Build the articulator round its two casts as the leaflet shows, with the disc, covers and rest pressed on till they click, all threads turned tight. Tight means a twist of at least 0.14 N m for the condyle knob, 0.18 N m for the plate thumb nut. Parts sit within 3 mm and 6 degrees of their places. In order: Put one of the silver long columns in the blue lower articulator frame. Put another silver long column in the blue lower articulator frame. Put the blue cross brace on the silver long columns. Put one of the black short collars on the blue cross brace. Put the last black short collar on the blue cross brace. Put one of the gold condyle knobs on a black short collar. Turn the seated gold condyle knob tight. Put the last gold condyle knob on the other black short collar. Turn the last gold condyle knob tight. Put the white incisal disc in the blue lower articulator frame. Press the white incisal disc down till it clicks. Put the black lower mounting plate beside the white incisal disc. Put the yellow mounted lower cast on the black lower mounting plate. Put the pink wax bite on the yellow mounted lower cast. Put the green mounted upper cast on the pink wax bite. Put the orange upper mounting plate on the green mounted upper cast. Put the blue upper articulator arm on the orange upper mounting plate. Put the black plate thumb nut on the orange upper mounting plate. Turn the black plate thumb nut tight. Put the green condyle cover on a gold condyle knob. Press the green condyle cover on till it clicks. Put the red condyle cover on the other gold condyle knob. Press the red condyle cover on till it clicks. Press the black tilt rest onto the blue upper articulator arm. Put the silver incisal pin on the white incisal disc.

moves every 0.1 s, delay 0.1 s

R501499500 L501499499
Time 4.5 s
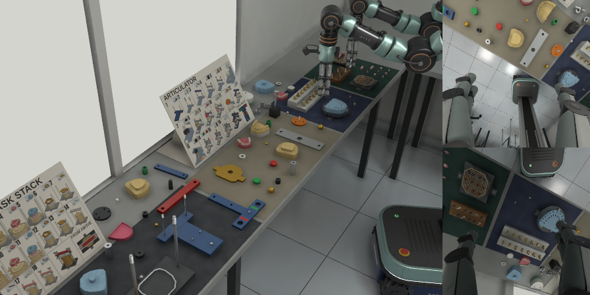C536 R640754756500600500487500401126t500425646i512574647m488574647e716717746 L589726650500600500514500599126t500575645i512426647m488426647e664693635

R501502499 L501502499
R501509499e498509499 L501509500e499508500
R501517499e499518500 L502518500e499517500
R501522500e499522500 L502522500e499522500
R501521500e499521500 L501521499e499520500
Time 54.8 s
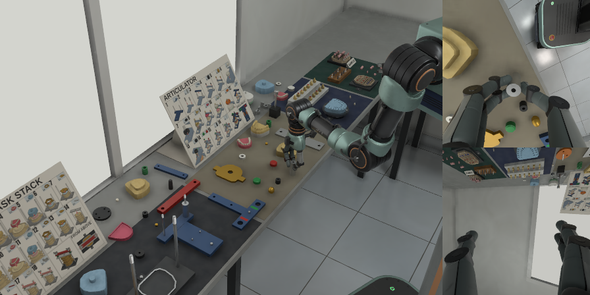C536 R661723683444525579421512440126t500425646i512574647m488574647e743724576 L565794619500600500537500407009t500513645i512485646m488488646e608730551

L499476497
L495471494500498500500
L491472489500495500500
L484473483500492500500
L478475477500489500500
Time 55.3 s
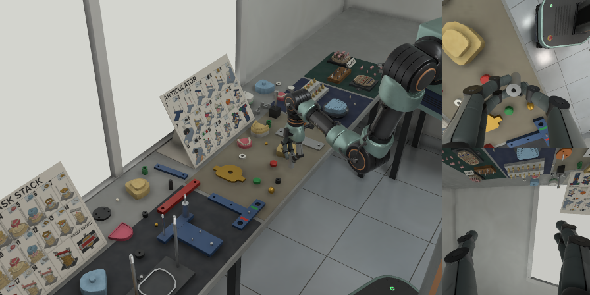C536 R661723683444524579421512440126t500425646i512574647m488574647e743724576 L561781615500600501543501410009t500513645i512485646m488488646e604731548

L472477471500487500500
L469479467500485500500
L466481464499484499500
L464483463499483499500
L464485463500483500500
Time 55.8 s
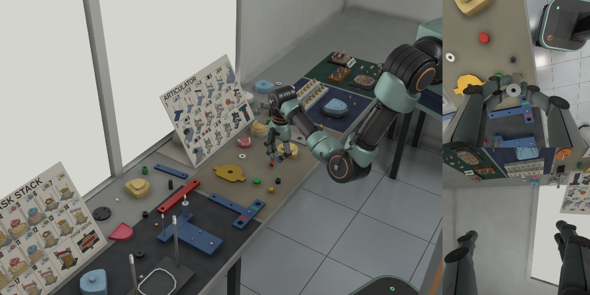C536 R661723683444524579421512440126t500425646i512574647m488574647e743724576 L544770597500600500567500426009t500513645i512485646m488488646e584727531

L464486463500483500500
L463485462500482500500
L465485463500482500500
L465485463500483500500
L467487466500484500500
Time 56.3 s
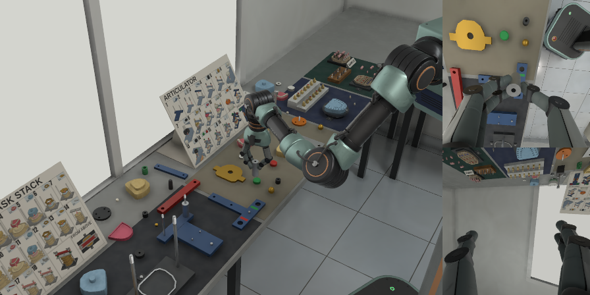C536 R661723683444524579421512440126t500425646i512574647m488574647e743724576 L524763578500600500587500451009t500513645i512485646m488488646e563710509

L474489473500487500500
L482491481500491500500
L492495491500496500500
hold
hold
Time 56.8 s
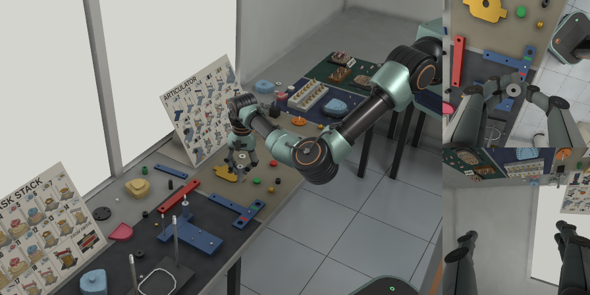C536 R660723683444525579421512440126t500425646i512574647m488574647e742725576 L515760570501600500593499464009t500513645i512485646m488488646e557700502

hold
hold
L501498499
B502500502
B509501508
B520502517
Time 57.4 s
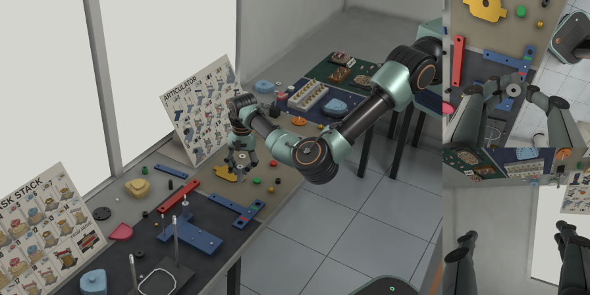C536 R660722683444524579421512440126t500425646i512574647m488574647e741725578 L515760569501600500593499464009t500513645i512485646m488488646e557700502

B531504526
B540505534
L497502504 B548506541
B556508548
B561509553
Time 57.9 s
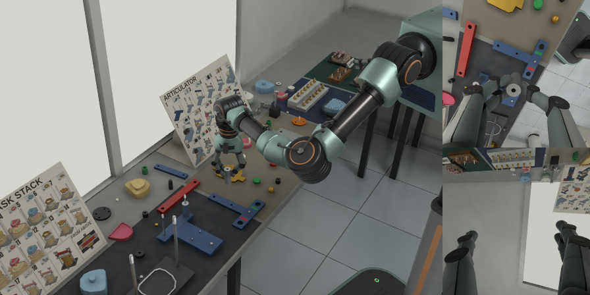C536 R631723695435524572429512431126t500425646i512574647m488574647e722725603 L500760565500600500597500475009t500513645i512485646m488488646e549700504

B563510555
B567510559
Lt500481491i500518492m500515494 B568510559
B565510557
B562510554
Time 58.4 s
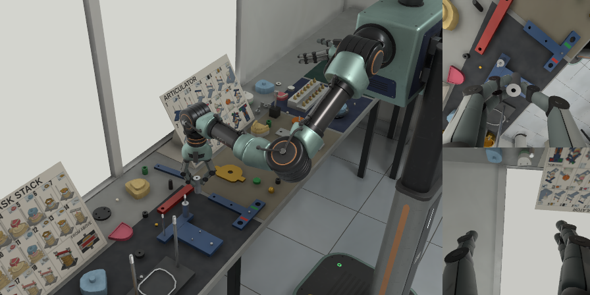C536 R576723709421525556445512418126t500425646i512574647m488574647e685725637 L476760554501600500600499496009t500513645i512485646m488488646e537700504

B560509552
B553507546
B546506540
B537505532
B527503523
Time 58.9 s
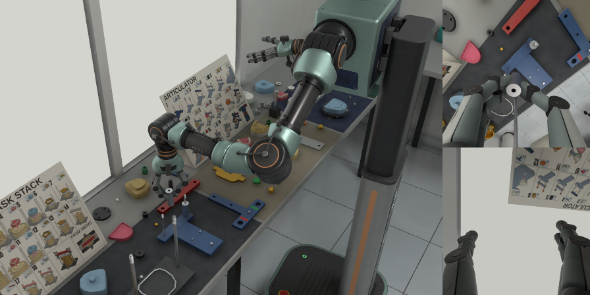C536 R530723710413525542460512409126t500425646i512574647m488574647e652724658 L458760540501600500599499513009t500513645i512485646m488488646e527699501

B517502515
hold
hold
hold
hold
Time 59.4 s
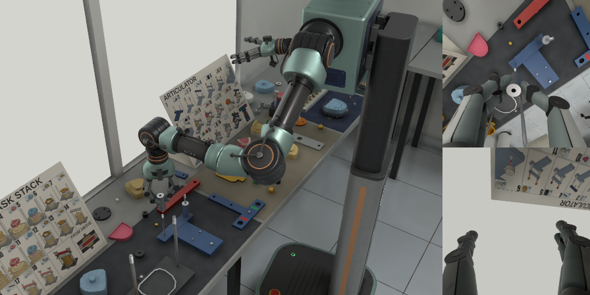C536 R521722709411524539463512408126t500425646i512574647m488574647e647724660 L455760537501600500599499517009t500513645i512485646m488488646e526699501

hold
hold
hold
hold
hold
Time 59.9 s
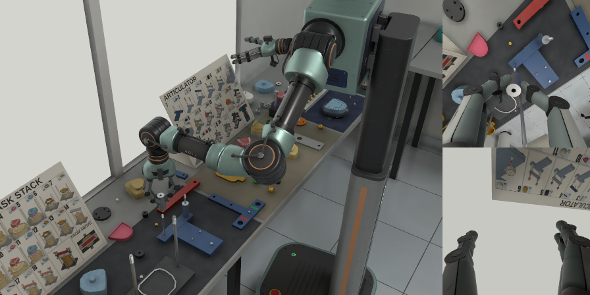C536 R521723709411525539463512408126t500425646i512574647m488574647e646725660 L455760537501600500599499517009t500513645i512485646m488488646e526700501

L500504503
L498510506500501500500
L498509506
R500500501 L499504503
hold
